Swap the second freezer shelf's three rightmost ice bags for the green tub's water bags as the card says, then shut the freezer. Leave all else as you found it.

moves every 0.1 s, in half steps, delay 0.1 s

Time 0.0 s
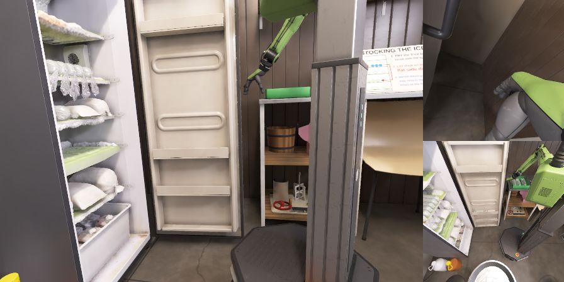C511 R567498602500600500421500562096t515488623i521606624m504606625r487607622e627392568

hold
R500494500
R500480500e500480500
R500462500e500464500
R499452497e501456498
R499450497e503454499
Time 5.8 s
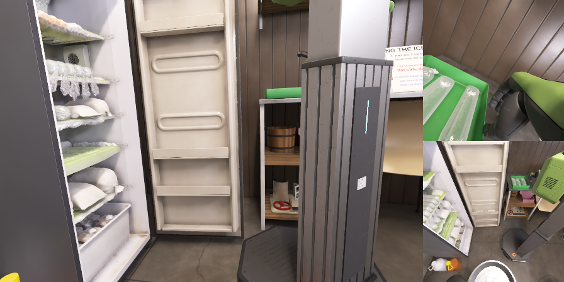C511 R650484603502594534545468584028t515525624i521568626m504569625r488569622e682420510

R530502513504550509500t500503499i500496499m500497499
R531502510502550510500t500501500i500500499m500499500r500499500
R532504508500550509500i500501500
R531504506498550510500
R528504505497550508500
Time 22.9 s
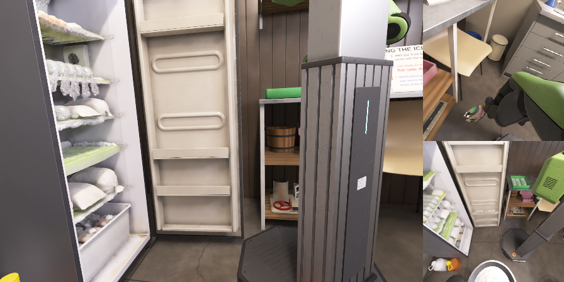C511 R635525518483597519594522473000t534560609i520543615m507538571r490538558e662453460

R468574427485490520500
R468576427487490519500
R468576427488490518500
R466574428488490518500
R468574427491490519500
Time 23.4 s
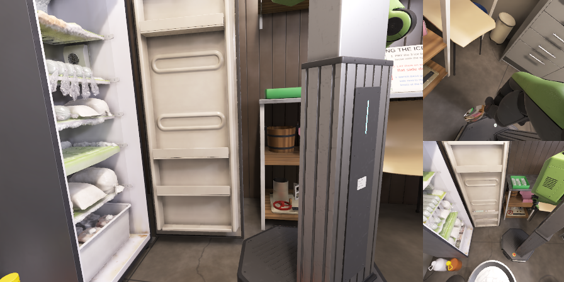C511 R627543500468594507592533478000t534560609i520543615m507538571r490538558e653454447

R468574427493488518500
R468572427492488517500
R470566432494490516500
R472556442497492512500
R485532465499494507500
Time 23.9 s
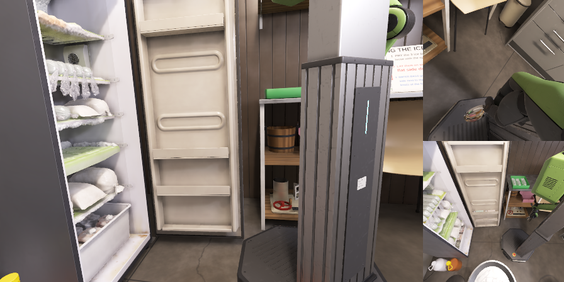C511 R619561481454589498588546485000t534560609i520543615m507538571r490538558e644455439

R494512487499498503500
hold
hold
hold
B500500503
B500500509
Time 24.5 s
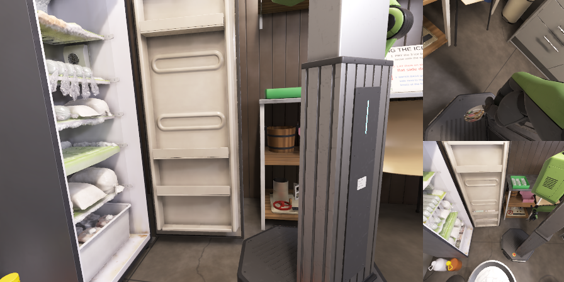C511 R619562480453588497588546485000t534560609i520543615m507538571r490538558e643456439

B501500517
B501500524
B501500530
R498498501 B501500537
B501500543
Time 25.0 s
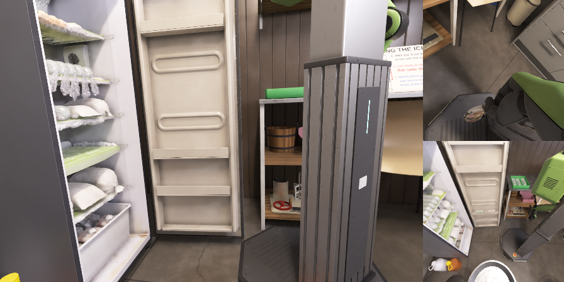C511 R614562484454588493589546493000t534560609i520543615m507538571r490538558e642456445

B501500549
R500500500 B502500554
B502500560
B502500565
B502500570
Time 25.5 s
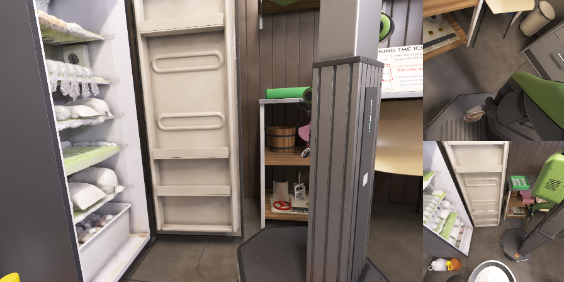C511 R606562489456588485588546509000t534560609i520543615m507538571r490538558e640456457

B503500574
B503500577
B503500581
B502500584
B502500586
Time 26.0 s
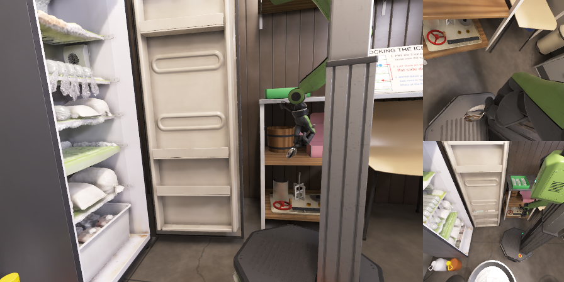C511 R591562494461588473583546533000t534560609i520543615m507538571r490538558e632456473

B503500587
B503500588
R498500499500498500500 B503500590
B503500590
B503500590
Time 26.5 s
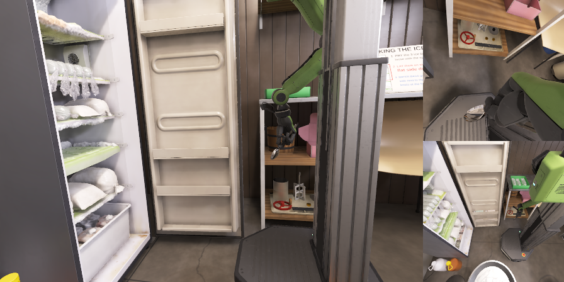C511 R571562494473588461566546559000t534560609i520543615m507538571r490538558e619456487

B503500589
B503500587
B503500585
B503500583
B503500580
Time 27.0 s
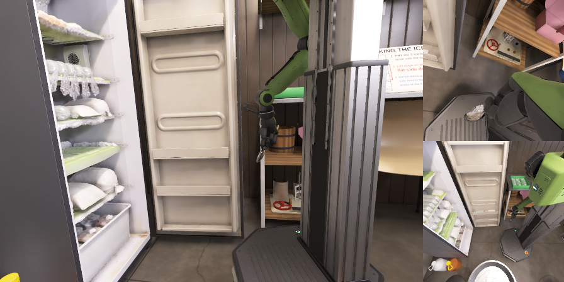C511 R556562490485588455547546575000t534560609i520543615m507538571r490538558e602456497

B503500576
B502500571
B502500567
B502500562
B502500557
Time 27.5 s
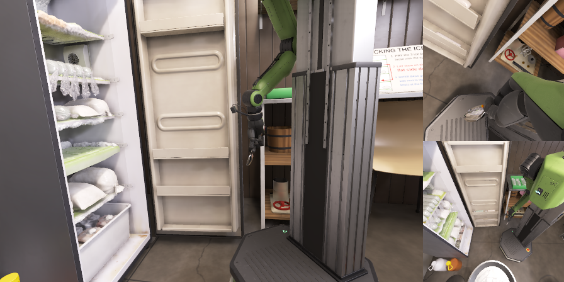C511 R542562481498588453524546585000t534560609i520543615m507538571r490538558e586456500

B502500551
R501500502 B502500545
B501500539
B501500532
B501500526
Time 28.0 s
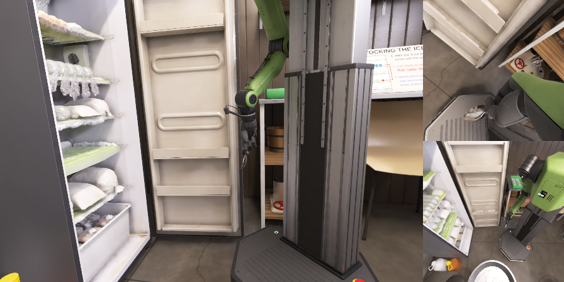C511 R536562475505588453511546588000t534560609i520543615m507538571r490538558e577456501

R500498500500502500500 B501500519
B500500512
B500500505
hold
hold
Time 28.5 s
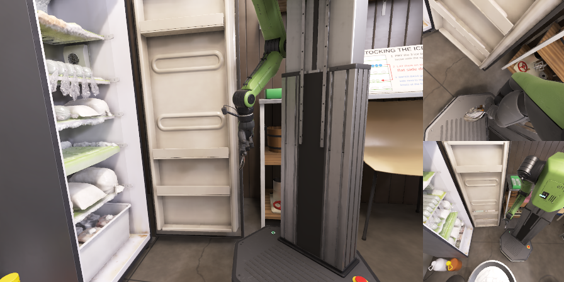C511 R535562473507588454507546589000t534560609i520543615m507538571r490538558e574456500

E500499
E496486
E489466
E484450
E485453
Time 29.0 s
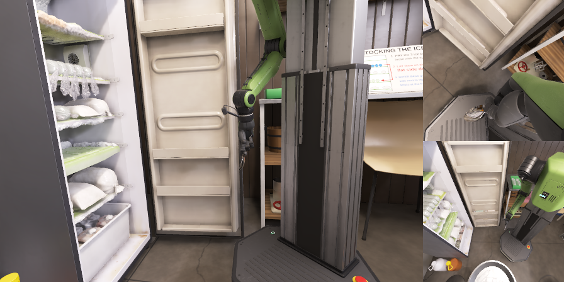C511 R535562473507588454507546589000t534560609i520543615m507538571r490538558e574456500

hold
hold
hold
hold
hold
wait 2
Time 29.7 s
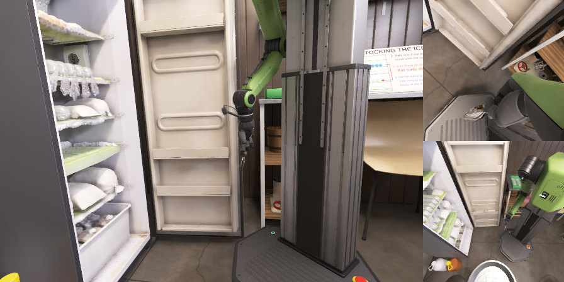C511 R535562473507588454507546589000t534560609i520543615m507538571r490538558e574456500

R468482507505498502500
R437466516509496505500
R415454519511494506500
R410452523513492505500
R405448522514492507500
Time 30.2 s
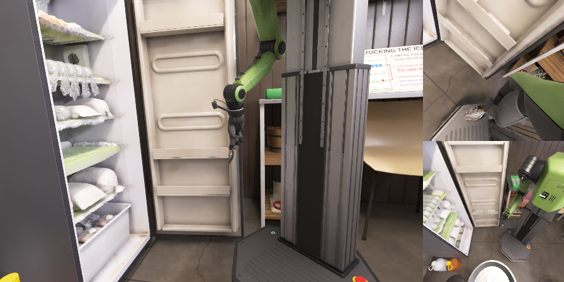C511 R519554476505592461502539592000t534560609i520543615m507538571r490538558e567456505

R408446524515494509500
R408444524516496508500
R408446524516496508500
R408446524515496511500
R409444525515498511500
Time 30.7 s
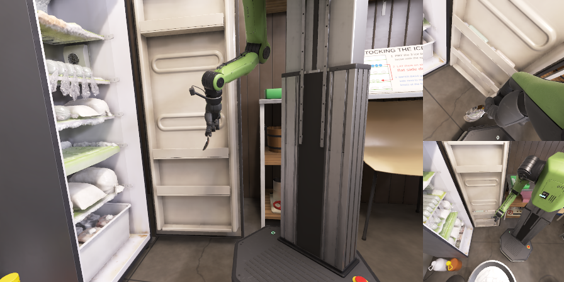C511 R493538483498597475495525597000t534560609i520543615m507538571r490538558e552457511

R410442523515498511500
R410444523515500511500
R411442525516500513500
R411442525516502513500
R413440526514502513500
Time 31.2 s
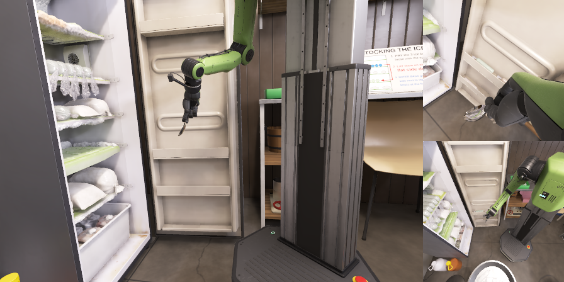C511 R469524489487599489493510599000t534560609i520543615m507538571r490538558e535456514

R413440526513502516500
R415438525513502516500
R415438525513504516500
R415438525511504517500
R417438524510504518500
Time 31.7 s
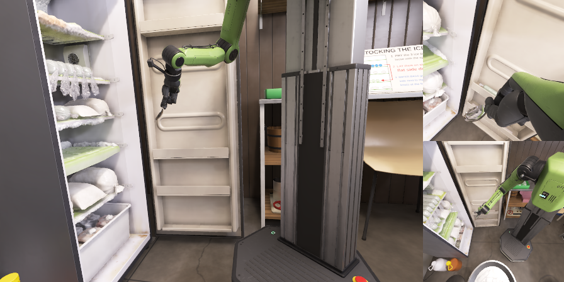C511 R449509495474597499495500600000t534560609i520543615m507538571r490538558e519452516

R418438526510504518500
R418436526508504518500
R418434526508502518500
R419434525507502521500
R420434527505500522500
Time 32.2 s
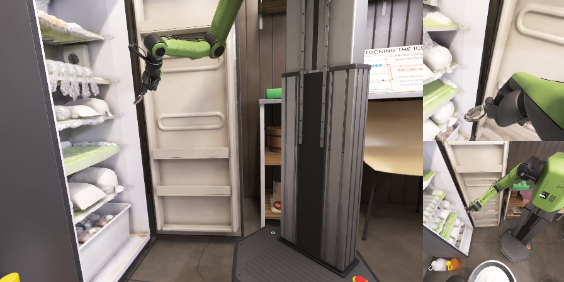C511 R427493501459591506498493600000t534560609i520543615m507538571r490538558e505445517

R420434527505500522500
R422432526505498522500
R424432525505494522500
R425430527505490522500
R427430528505486522500
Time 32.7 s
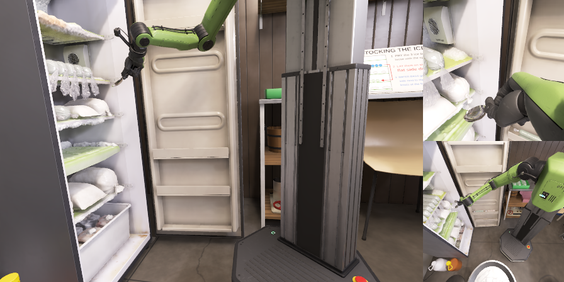C511 R403474508441580507496488599000t534560609i520543615m507538571r490538558e495436520

R433434526507484521500
R444444521505484517500
R466464512503490512500
hold
hold
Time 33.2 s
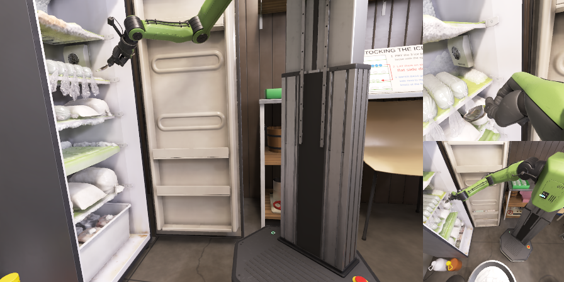C511 R393464512432573503488485598000t534560609i520543615m507538571r490538558e492428523

hold
hold
R475500502499496498500
R451500503497492497500
R442504502495492498500
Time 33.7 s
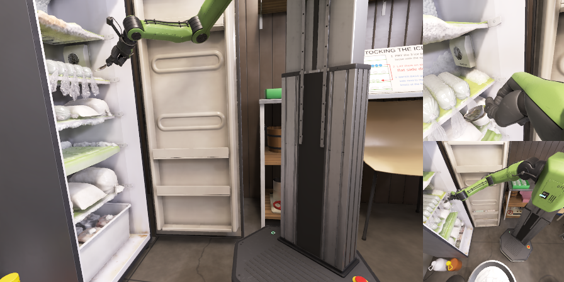C511 R388464512433574501486486598000t534560609i520543615m507538571r490538558e490430521

R448512500493492499500
R457518501493492499500
R465522500494492500500
R467524499496490500500
R471524499496492500500
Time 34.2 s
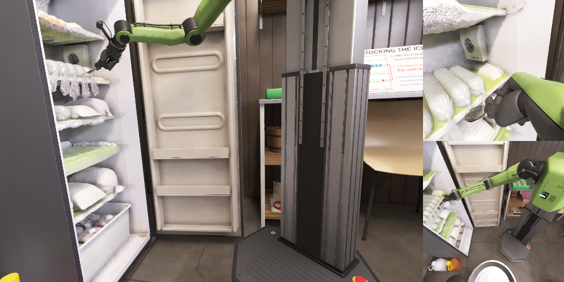C511 R376469512434575491477492597000t534560609i520543615m507538571r490538558e485434513

R482514499
R493504499498498501500
R500498500
hold
hold
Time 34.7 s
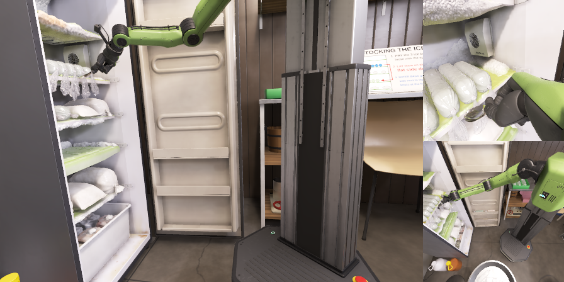C511 R375471512434575489476493597000t534560609i520543615m507538571r490538558e484434510

hold
R492502501
R484504503499498498500
R480504500
R482500499498496501500
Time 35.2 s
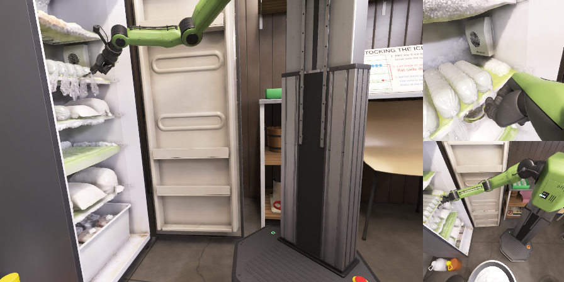C511 R373472512436575488475494597000t533560609i520543615m507537571r490538558e483434508

R480498498
R478500499
R477500501495498504500
R477502503495496509500
R478506505491496515500
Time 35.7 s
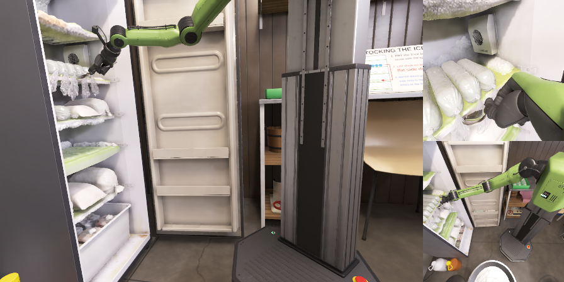C511 R371472511435575485472495596000t533559609i520542615m506537571r490538558e481435506

R478508505489494520500i500497498m500501499
R476510506487492521500
R474508506486492519500t491496503
Rm501501499
hold
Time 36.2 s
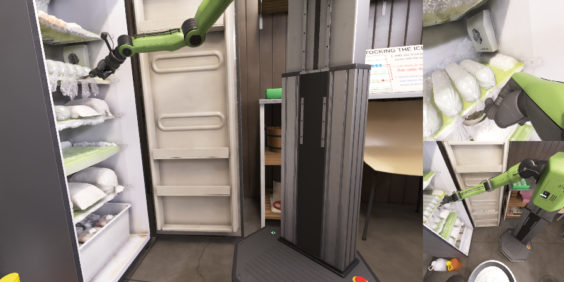C511 R371475513427564475467499594000t533559609i520541614m506537571r490538558e485436510

R479492496497500503500
R479492496
hold
R481490495
R490490496500504500500
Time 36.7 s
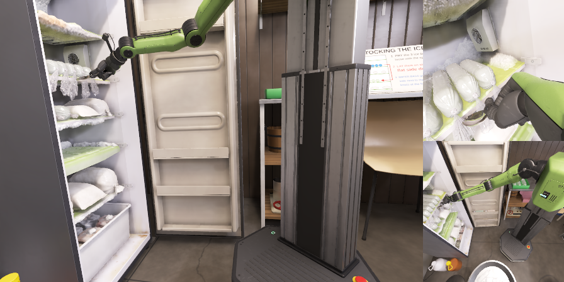C511 R371476513427563475467499594000t533559609i520541614m506537572r490538558e485435511

R498488496503506497500
R508488499505506496500
R518486501507508495500
R522484502508510492500
R523482499509510490500
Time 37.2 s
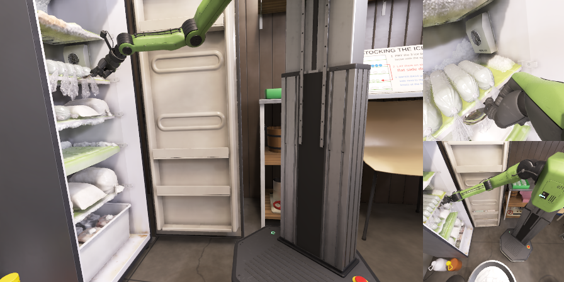C511 R373474512429568482472496596000t533559609i519542615m506537572r490538558e487434513

R518478497512510486500
R511476495512510486500
R503484492507506491500
hold
hold
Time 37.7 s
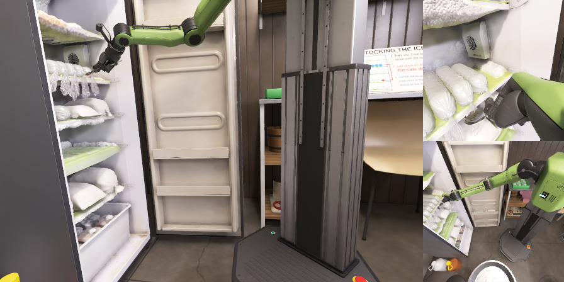C511 R376470512434575491477492597000t533559609i519542615m506537573r490538558e485434512

hold
R490498502500498500500
R481498501502496499500
R474498500501494497500
R476500499501494497500
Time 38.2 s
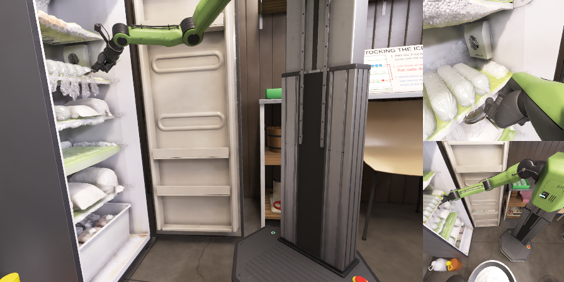C511 R373470513435575490475492596000t533559608i519542615m506537573r490538558e483434510

R478500500500494500500
R483500501500496500500
R483504501500496500500
R484510503499498498500
R487512501499498498500
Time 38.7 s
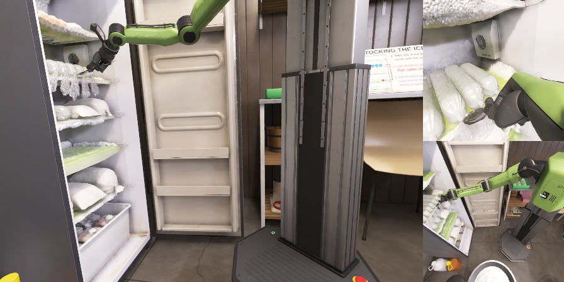C511 R369469512435575487471492595000t534559608i519542615m507538572r490538558e480433506

R489512500499498498500
R489512500i500498499m500500499
R489512500
hold
R491512499
R491514499499500498500
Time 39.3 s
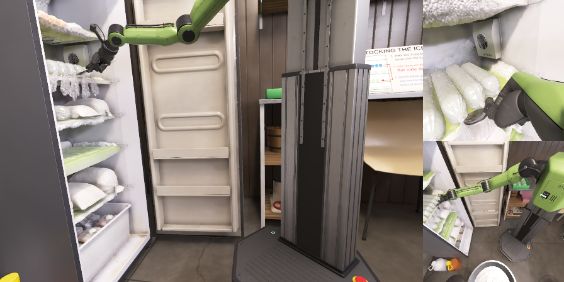C511 R368469513435575486470492595000t534559608i519542615m506538572r490538558e479433505

R492518501496498506500
R494522502491494515500
R499524507488494518500
R505520507487494516500
R507516506491496510500
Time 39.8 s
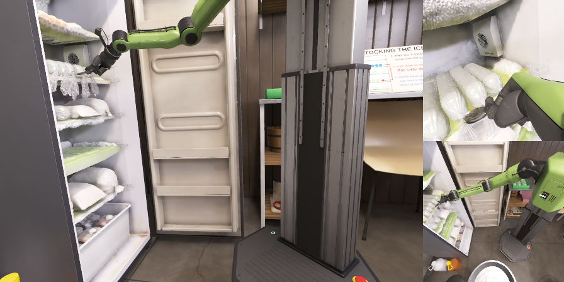C511 R367472512427565477467496594000t534560608i519542615m506538573r490538558e483434510

Ri500499499
R501508502
hold
hold
R501506502502502495500
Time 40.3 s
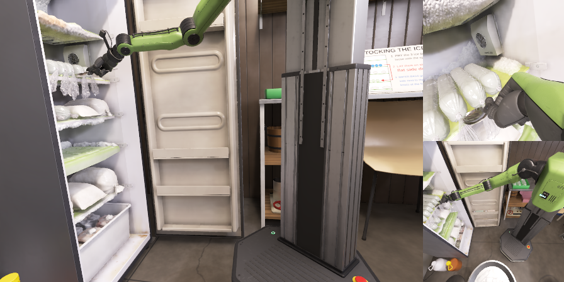C511 R368472513426563475466497594000t534559608i519542615m506538573r490538558e484434511

R500504500504504494500
R502504499505504491500
R501502497506502493500
R499502498506502493500
R499502498505502491500
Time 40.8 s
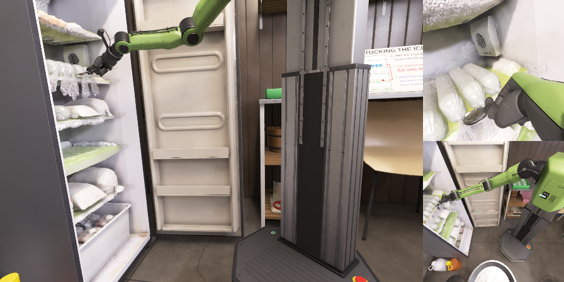C511 R368471513428567479468496595000t534559608i519542615m506538574r490538558e483434510

R499502498505502491500
R498502496505502491500
R499502498503502492500
R499502498503502492500
R499502498503502492500
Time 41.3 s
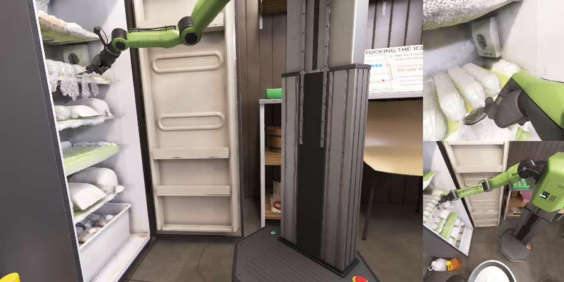C511 R368471512431570482470494595000t534559608i519542615m506538574r490538558e482434508

R499502498504502494500
R502502499504502494500
R500502500504500494500
R500500500503500492500
R502500499503502492500
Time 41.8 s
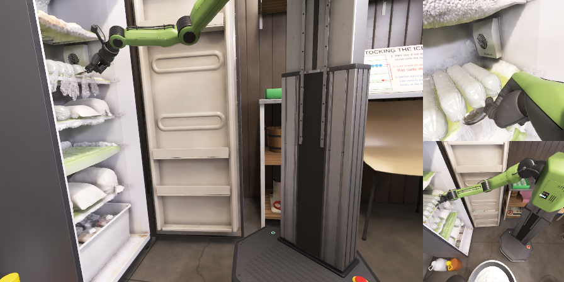C511 R368470512434573485470493595000t534559608i519542615m506538574r490538558e480433506

R502500499503502492500
R500500500504500494500
R500500500504500494500
R500500500503502492500
R501500502503502492500
